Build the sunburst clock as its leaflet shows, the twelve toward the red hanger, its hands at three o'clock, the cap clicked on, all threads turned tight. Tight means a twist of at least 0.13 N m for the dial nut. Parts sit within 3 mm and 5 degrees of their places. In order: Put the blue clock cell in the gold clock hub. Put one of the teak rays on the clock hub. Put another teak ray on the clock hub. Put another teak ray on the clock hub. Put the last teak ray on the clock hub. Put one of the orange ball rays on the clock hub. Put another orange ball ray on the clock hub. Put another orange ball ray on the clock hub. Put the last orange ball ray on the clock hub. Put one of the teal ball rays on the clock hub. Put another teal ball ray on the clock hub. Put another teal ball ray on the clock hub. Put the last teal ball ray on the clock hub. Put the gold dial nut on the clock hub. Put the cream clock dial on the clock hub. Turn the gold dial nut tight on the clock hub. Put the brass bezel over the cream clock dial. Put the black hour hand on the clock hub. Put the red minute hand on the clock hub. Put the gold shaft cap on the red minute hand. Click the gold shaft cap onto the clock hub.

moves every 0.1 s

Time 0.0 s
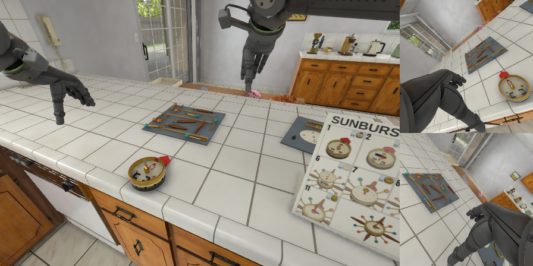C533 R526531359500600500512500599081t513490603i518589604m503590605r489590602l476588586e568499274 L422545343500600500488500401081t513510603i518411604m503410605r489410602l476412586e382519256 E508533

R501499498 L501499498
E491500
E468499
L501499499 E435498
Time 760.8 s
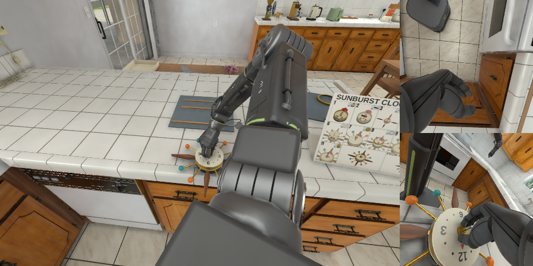C543 R507636366501600501436501423016t512526604i520554605m505554605r492536547l482535542e542532350 L343609111436544437467410471021t510482604i517453605m500444607r492466551l482469546e430547121 E438543

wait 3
Rt509519494i498489497m499492497
hold
hold
Rt505510497i499495498m500496498
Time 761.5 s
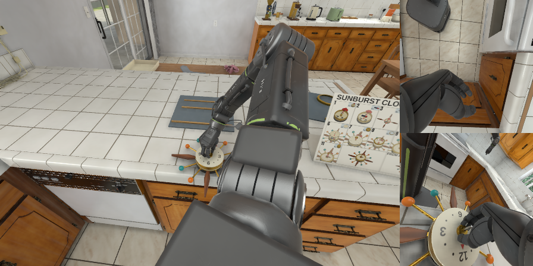C543 R507635366501600500434501425016t512525605i519554605m505553605r492536547l482535542e542531349 L343609111436544437467410471021t510482604i517453605m500444607r492466551l482469546e430547121 E438543

Rt500500499i500500499m501500500
Rt500499500i500501500m501501500
Rt501499500i500502500m500502500
Rt501498500i500502500m500502500
Rt501498500i500503500m500503500
Rt502495500i500504500m500504500r500499503l500498502
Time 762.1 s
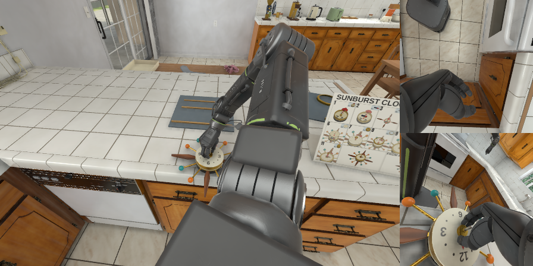C543 R507636366501600500433501425022t511522604i520557605m505557605r492536547l482535542e542531349 L343609111436544437467410471021t510482604i517453605m500444607r492466551l482469546e430547121 E438543

Rt502495500i500503500l500498505
Rt502495500r500498506l500499503
Rt501498500l500501504
Rt499500500m500501500r500500503l501500503
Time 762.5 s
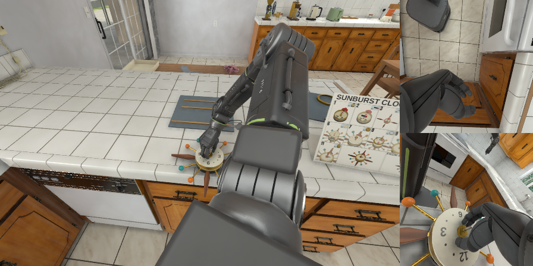C543 R507636366501600500433501426029t513518604i520559605m505559605r492534553l482534547e542531349 L343609111436544437467410471021t510482604i517453605m500444607r492466551l482469546e430547121 E438543

Rt499501500r500500502l501499503
Rr500500502l501499502
R501499499t500501500l500500501
Rl500500501
Rr500500501
R501499500
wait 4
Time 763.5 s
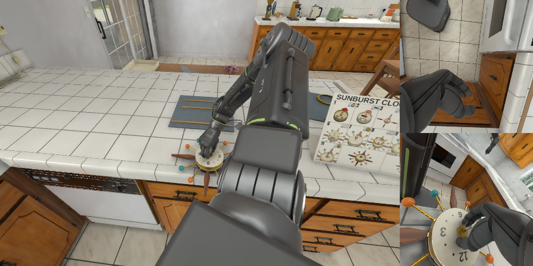C543 R507635366501600500433501426028t513519604i520560605m505560605r492534555l482533550e542531349 L343609111436544437467410471021t510482604i517453605m500444607r492466551l482469546e430547121 E438543

hold
R501500499501497500500
R501500499501493500500
R501500500500487500500
R501500500500484500500
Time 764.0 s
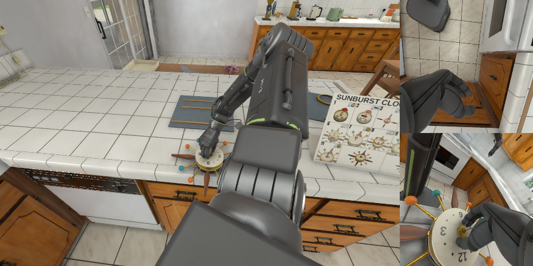C543 R507635365501600501438501421028t513519604i520560605m505560605r492534555l482533550e542531350 L343609111436544437467410471021t510482604i517453605m500444607r492466551l482469546e430547121 E438543

R501500500500481500500
R501500500500480500500
R501500500500480500500
R501500500500480500500
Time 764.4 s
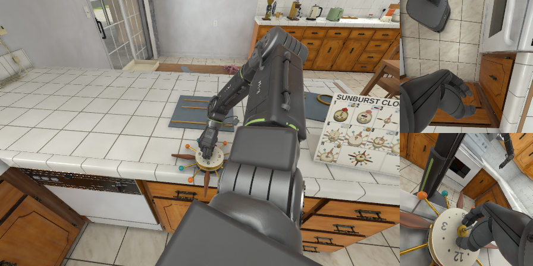C543 R507635366500600501457501410028t513519604i520560605m505560605r492534555l482533550e540534351 L343609111436544437467410471021t510482604i517453605m500444607r492466551l482469546e430547121 E438543

R501500499500480500500
R501499499501481500500
R501500499501484500500
R501500500500488500500
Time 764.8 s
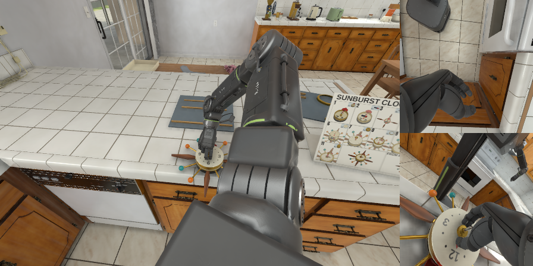C543 R507635365500600502477502403028t513519604i520560605m505560605r492534555l482533550e538535352 L343609111436544437467410471021t510482604i517453605m500444607r492466551l482469546e430547121 E438543

R501500500500492500500
hold
hold
hold
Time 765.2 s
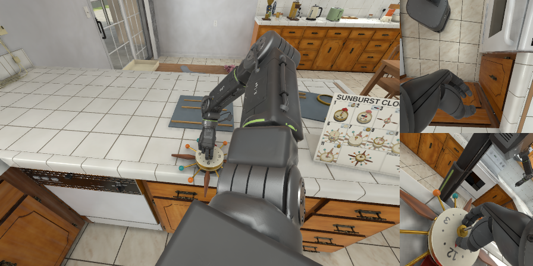C543 R507635366500600502484502401029t513519604i520560605m505560605r492534555l482533550e538535352 L343609111436544437467410471021t510482604i517453605m500444607r492466551l482469546e430547121 E438543

Rt500502500i500498500m500498500
Rt500505500i500496500m500496500
Rm500496500
Rt500504500i500496500m500496500
Rt500504500i500496500m500496500
Ri500496500m500496500
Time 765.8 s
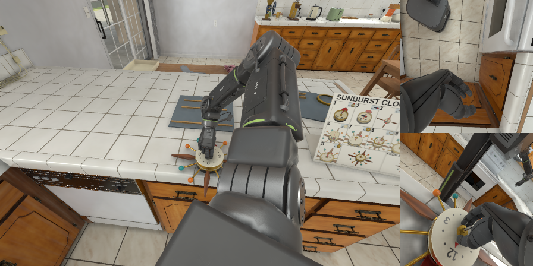C543 R507635366500600502484502401019t513524605i520555605m505555605r492534555l482533550e538535352 L343609111436544437467410471021t510482604i517453605m500444607r492466551l482469546e430547121 E438543

Rt500499500i500496500m500501500
Rt501508498i500497499m500496499r500500499
Rt502518494i499493498m500492497r500500497l500500498
Rt502522492i499491497m500489496l501500498
Rt501517495i499493498m499492497
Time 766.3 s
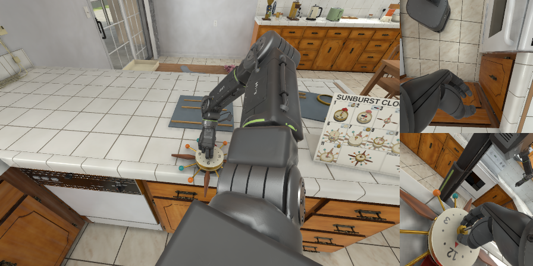C543 R507635366500600501484501401016t513526604i520554605m506555605r492534553l483533548e538535352 L343609111436544437467410471021t510482604i517453605m500444607r492466551l482469546e430547121 E438543

Rt501517494i499492497m499491496r500500498l501500498
Rr500500498
Rr500500498l500500498
hold
Rr500500498l500500498
hold
R501499499500503500500
R501499499500507500500r500501498l500501498
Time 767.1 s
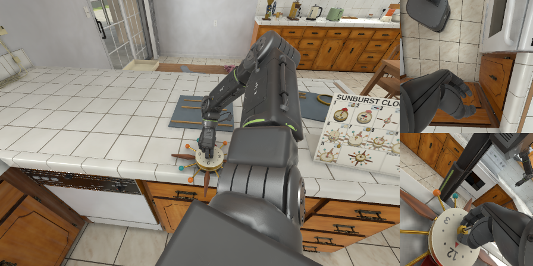C543 R507636366500600502483502401016t513526604i520553605m505554605r492534549l482533545e538535352 L343609111436544437467410471021t510482604i517453605m500444607r492466551l482469546e430547121 E438543

R501499499500511500500
R501499499500514500500
R501499500500515500500
R501499500500515500500t502519494i498492498m500490496r499501499l500501500
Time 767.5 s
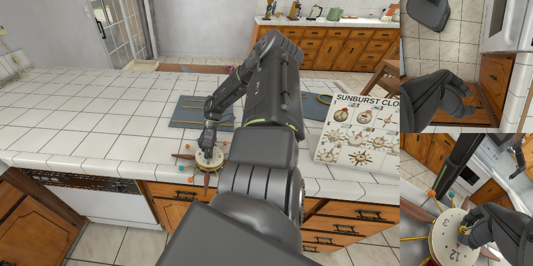C543 R507636365500600501470502405016t511526604i520553605m505555605r492535548l482534543e539534351 L343609111436544437467410471021t510482604i517453605m500444607r492466551l482469546e430547121 E438543

R501499500500515500500t503519494
R500500499500515500500m500489496
R500500499500515501500t505518493i498491497r500501499
R500500499500515501500t506521492i498490497m500488495
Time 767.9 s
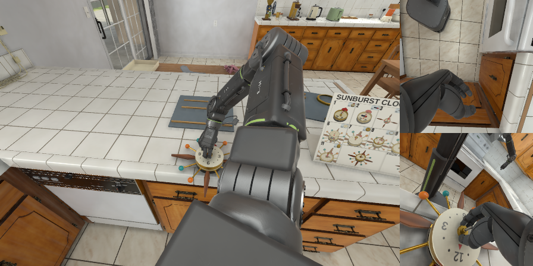C543 R507636365501600501454501411015t509526604i520553605m505554605r491535547l482535543e540533351 L343609111436544437467410471021t510482604i517453605m500444607r492466551l482469546e430547121 E438543

R500500500500512500500t508524490i498489496m500487494
hold
hold
Rt510524490
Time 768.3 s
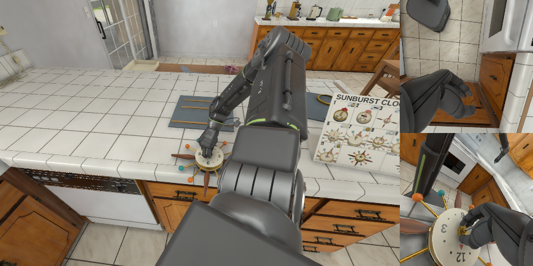C543 R507636365501600501446501416015t509526604i521552605m506555605r491536547l482535543e541533350 L343609111436544437467410471021t510482604i517453605m500444607r492466551l482469546e430547121 E438543

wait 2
Rt505512496i498495498m499493497
Rt499500500i500499500m500499500
Rt500499500i500501500m500501500
Rt500499500i500502500m500502500
Rt501499500i500502500m500503500
Rt501498500i500502500m500503500
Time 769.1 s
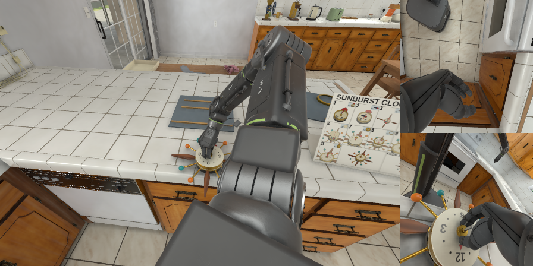C543 R507636366501600501445501416020t509524604i522555605m506557605r491536547l482535543e541533350 L343609111436544437467410471021t510482604i517453605m500444607r492466551l482469546e430547121 E438543

Rt502494500i499505500m500505500r500499503l500500501
Rt503495500i499506500m499505500l501498503
Rt503497500i499506500m499505500r500498506l500498505
Ri498505500r500500504l500499502
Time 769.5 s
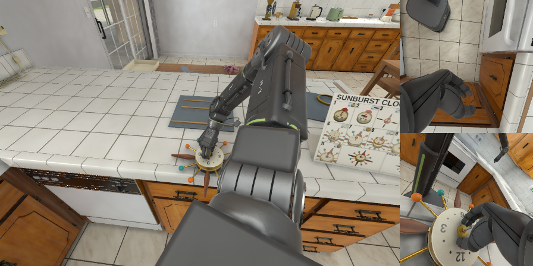C543 R507636366501600501445501416030t511519604i521561605m505562605r492534551l482533547e541533350 L343609111436544437467410471021t510482604i517453605m500444607r492466551l482469546e430547121 E438543

Rr500500502l500500501
R501499499m500501501r500500502l501500501
Ri499500501
Ri500498501m500499501
